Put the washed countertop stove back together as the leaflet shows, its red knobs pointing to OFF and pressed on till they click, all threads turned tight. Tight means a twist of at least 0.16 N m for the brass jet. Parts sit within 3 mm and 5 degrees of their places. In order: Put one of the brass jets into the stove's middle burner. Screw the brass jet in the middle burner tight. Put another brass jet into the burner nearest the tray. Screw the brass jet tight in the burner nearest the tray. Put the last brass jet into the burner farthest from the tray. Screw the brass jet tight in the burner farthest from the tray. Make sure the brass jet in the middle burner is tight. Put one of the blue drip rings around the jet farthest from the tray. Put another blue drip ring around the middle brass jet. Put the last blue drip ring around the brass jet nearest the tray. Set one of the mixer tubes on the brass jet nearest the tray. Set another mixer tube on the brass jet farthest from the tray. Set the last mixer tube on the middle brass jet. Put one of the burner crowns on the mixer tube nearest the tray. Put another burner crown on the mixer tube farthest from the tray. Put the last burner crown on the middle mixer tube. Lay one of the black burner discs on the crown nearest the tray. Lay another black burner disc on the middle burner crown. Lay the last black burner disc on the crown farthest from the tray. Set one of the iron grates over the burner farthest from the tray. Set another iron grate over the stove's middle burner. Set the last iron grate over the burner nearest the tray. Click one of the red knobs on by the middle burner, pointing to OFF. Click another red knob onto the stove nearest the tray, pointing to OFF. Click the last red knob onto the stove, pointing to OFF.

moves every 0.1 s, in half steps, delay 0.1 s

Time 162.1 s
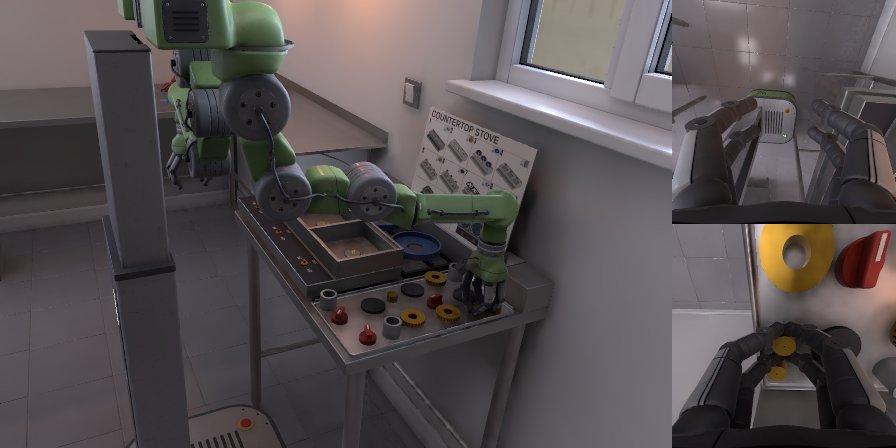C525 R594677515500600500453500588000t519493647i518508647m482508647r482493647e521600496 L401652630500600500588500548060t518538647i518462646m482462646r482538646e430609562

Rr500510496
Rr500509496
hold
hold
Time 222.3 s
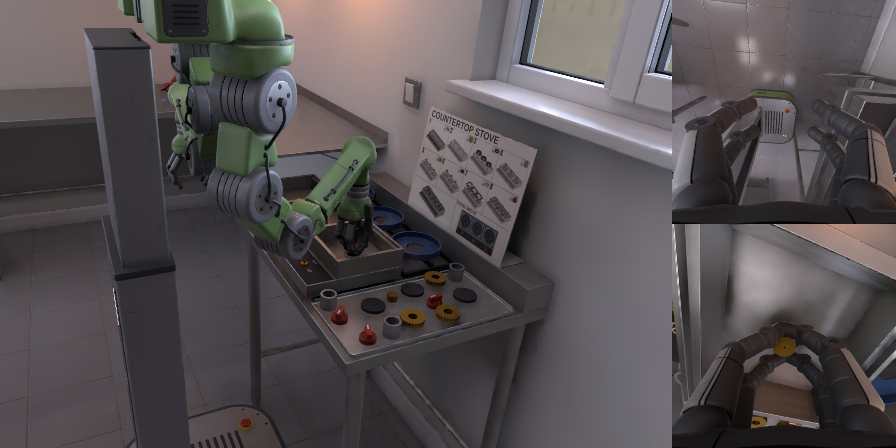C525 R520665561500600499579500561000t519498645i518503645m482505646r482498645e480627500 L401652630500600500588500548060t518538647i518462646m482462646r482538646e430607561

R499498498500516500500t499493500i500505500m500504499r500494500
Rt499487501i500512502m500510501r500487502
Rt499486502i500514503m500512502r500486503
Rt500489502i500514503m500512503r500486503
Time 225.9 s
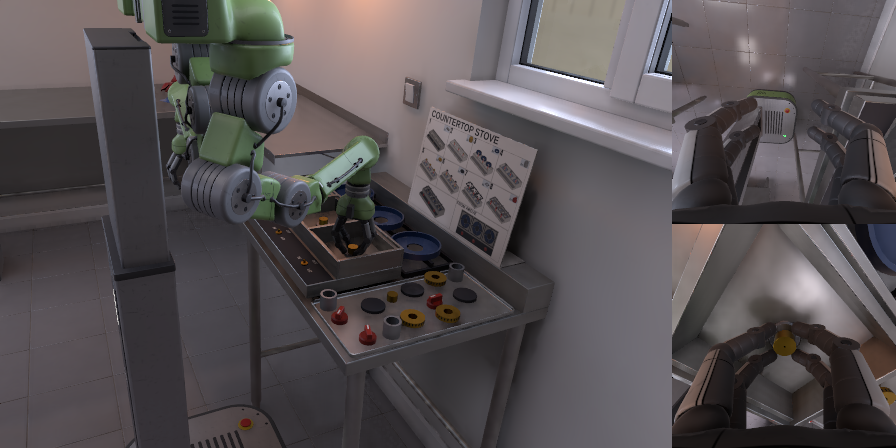C525 R520665561499600500597501477016t518484647i518516647m482517647r482483647e478606497 L401652630500600500588500548060t518538647i518462646m482462646r482538646e430607561

Ri500495500m500495500
R499500498t500506500i500494500m500495500r500506500
Rt500506500i500494500m500495500r500506500
Rt500505500i500494500m500495500r500506500
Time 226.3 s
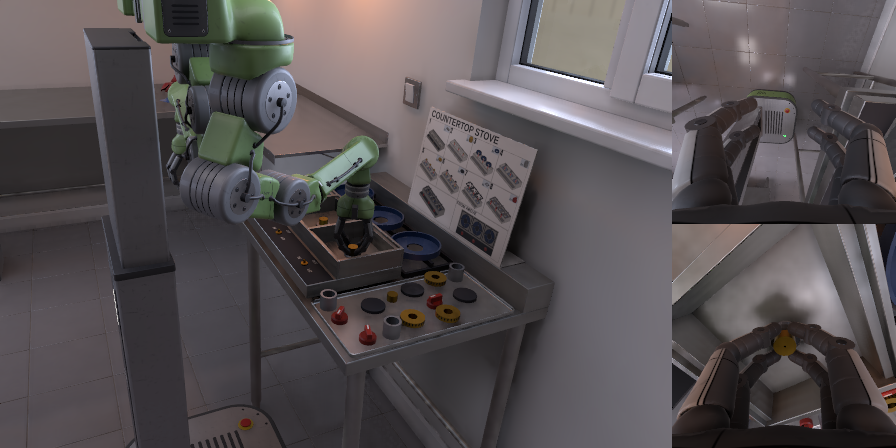C525 R520665561500600500600500490001t518492647i518510647m482510647r482491647e478605497 L401652630500600500588500548060t518538647i518462646m482462646r482538646e430607561

Ri500494500m500495500r500505500
Rt500502499i500497499m500498499r500503499
Rt500507497i500491496m500493497r500509496
Rt500509496i500488494m500489495r500513494
Rt500511494i500484492m500486493r500516492
Rt500510495
Rm500487494
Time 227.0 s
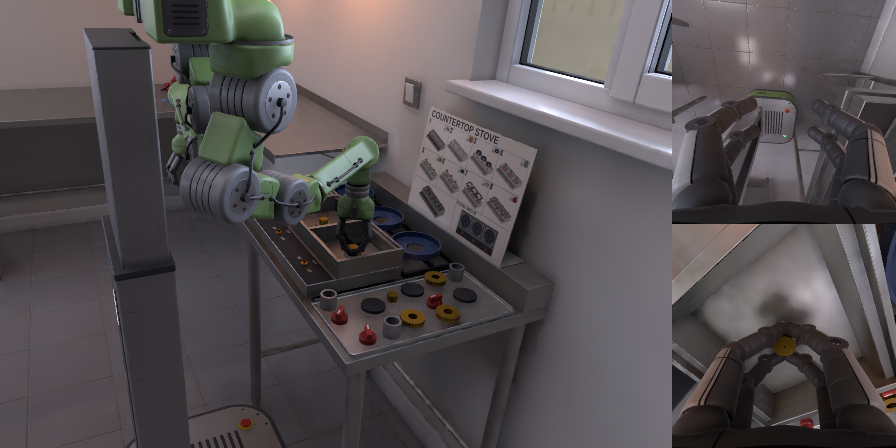C525 R520665561500600500599500490000t519496646i518507647m482506646r482495647e478605497 L401652630500600500588500548060t518538647i518462646m482462646r482538646e430607561

Ri500485493
R501498497
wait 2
R501498497500528500500t500507497i500489495m500491496r500510495
R501498497500560500500
R499498498500590500500
R499498498500608500500t499508496i500488494m500490495r500512494
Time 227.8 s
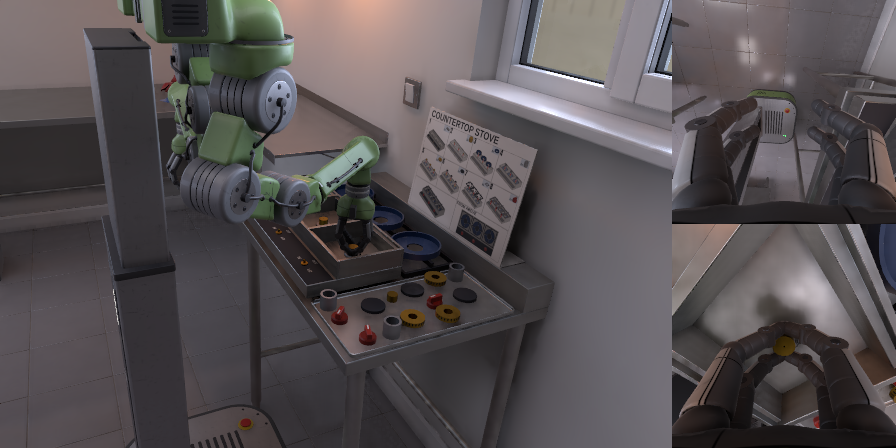C525 R520665561499600500593501463000t519495647i518507647m482506646r482495647e478607497 L401652630500600500588500548060t518538647i518462646m482462646r482538646e430607561

R499498498500618500500t499509496i500486494m500488495r500513494
R501498497500620500500t499510495i500485493m500487494r500514493
R499498498500620500500
R499498498500620500500
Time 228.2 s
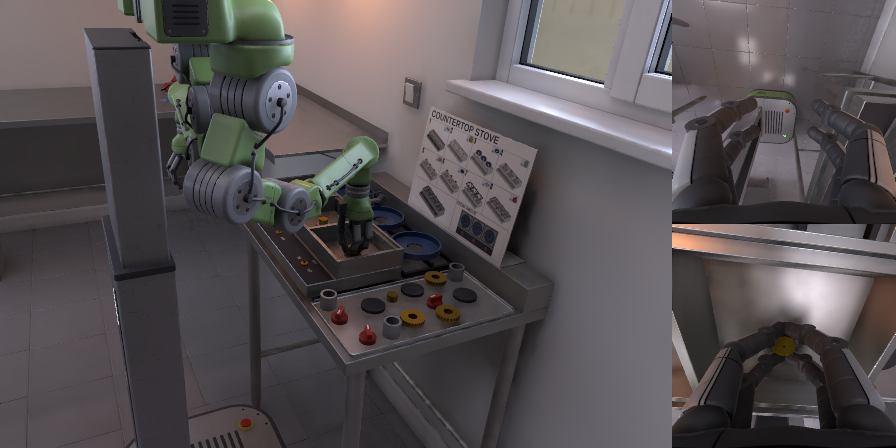C525 R520665561499600500525501403000t519495647i518507647m482506646r482495647e478611497 L401652630500600500588500548060t518538647i518462646m482462646r482538646e430607561

R499498498500620500500
R499498498500620500500
R499500498500620500500
R499500498500620500500
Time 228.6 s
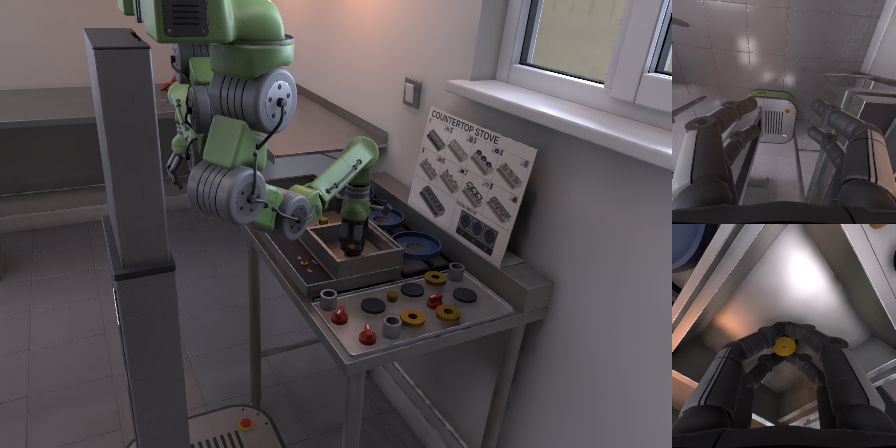C525 R520665561500600501443501418000t519495647i518507647m482506646r482495647e478615497 L401652630500600500588500548060t518538647i518462646m482462646r482538646e430607561

R499498498500620500500
R499498498500620500500
R499498498500618500500
R499498498500620500500
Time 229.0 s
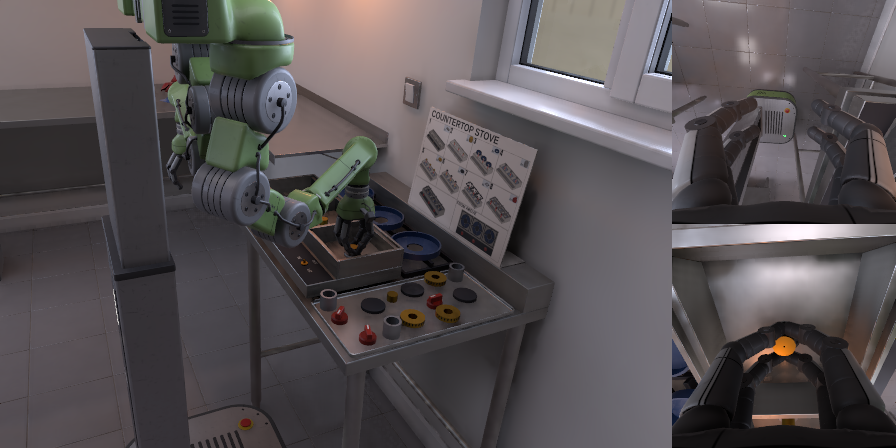C525 R521665561501600500401501489000t519495647i518507647m482506646r482495647e478619498 L401652630500600500588500548060t518538647i518462646m482462646r482538646e430607561

R499500498500620500500
R501500497500620500500
R501498497501620502500
R500498500501620502500
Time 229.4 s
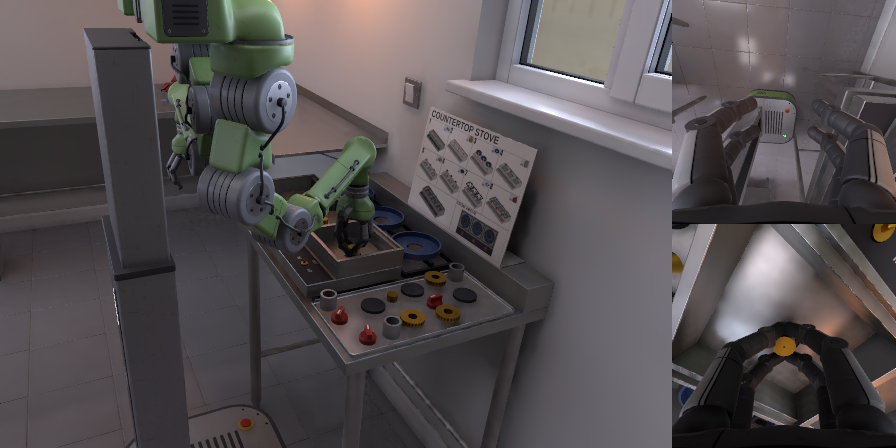C525 R521665561501600500420501560000t519495647i518507647m482506646r482495647e479623499 L401652630500600500588500548060t518538647i518462646m482462646r482538646e430607561

R500498500500620500500
R499498498500618500500
R499498498500618500500
R501500497500620500500
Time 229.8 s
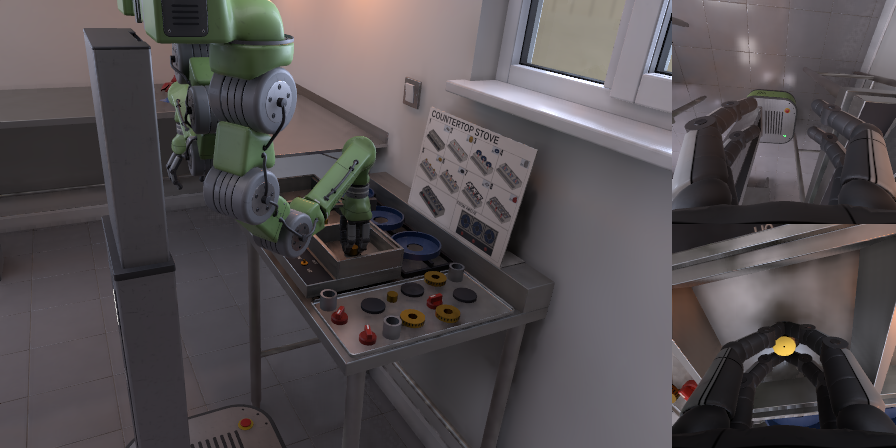C525 R520665561500600500493500600000t519495647i518507647m482506646r482495647e480626500 L401652630500600500588500548060t518538647i518462646m482462646r482538646e430607561

R501500497500620500500
R501498497500616500500
R501498497500602500500
R501498497500580500500i500486493
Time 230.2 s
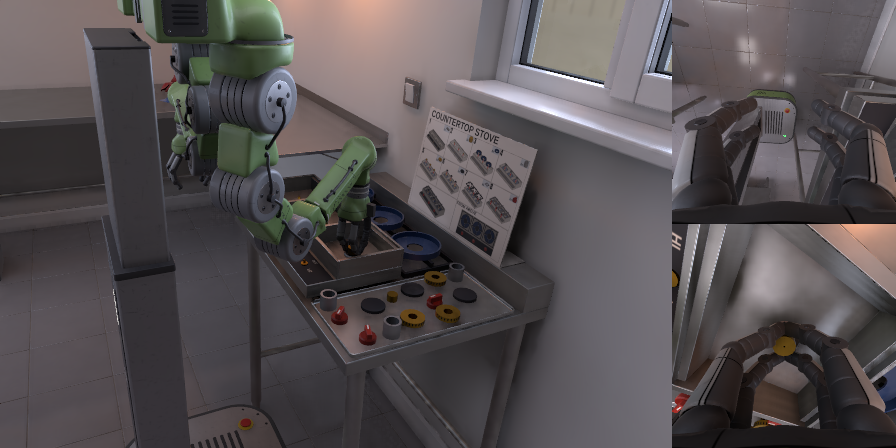C525 R520665561500600499569501572000t519495647i518507647m482506646r482495647e480629501 L401652630500600500588500548060t518538647i518462646m482462646r482538646e430607561

R499498498500544500500t500503497i500493496m500495497r500506496
R501498497500516500500t500490500i500507499m500508500r500492499
Rt500482500i500517500m500517501r500482500
R499498498t500482501i500519501m500517501r500481501
